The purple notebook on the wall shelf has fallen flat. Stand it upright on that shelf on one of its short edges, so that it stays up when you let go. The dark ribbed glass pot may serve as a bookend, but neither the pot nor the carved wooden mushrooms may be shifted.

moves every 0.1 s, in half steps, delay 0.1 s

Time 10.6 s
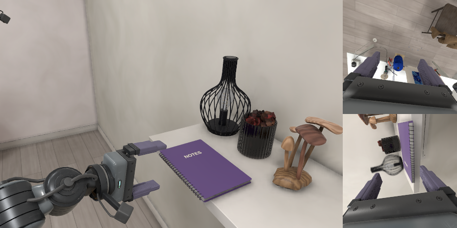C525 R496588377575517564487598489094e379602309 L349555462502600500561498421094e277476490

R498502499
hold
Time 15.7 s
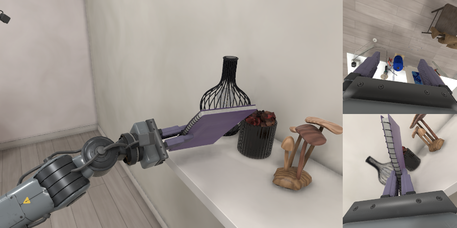C525 R514572391586500551541558430013e397601315 L349555462502600500561498421094e277475490

R513484507471500481500e523482489
R513486507469500479500e520480490
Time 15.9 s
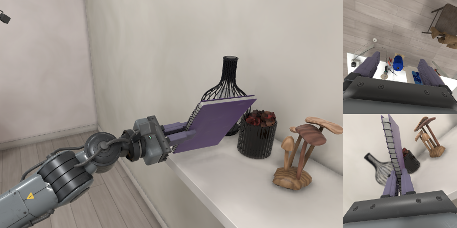C525 R515571392586501551544550425013e398600315 L349555462502600500561498421094e277476490

R513490507469500479500e519480490
R513494507471500481500e517480489
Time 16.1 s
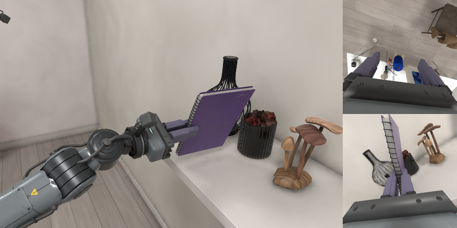C525 R517570393586500551548533419013e402597312 L349555462502600500561498421094e277476490

R511494506471500481500e516482491
R507496505471500481500e512484491
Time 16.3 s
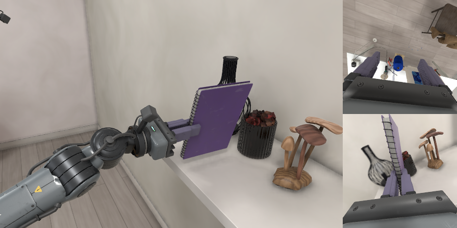C525 R518570394586500551549523416013e403596312 L349555462502600500561498421094e277476490

R506502502473500482500e508486490
R504502501481500487500
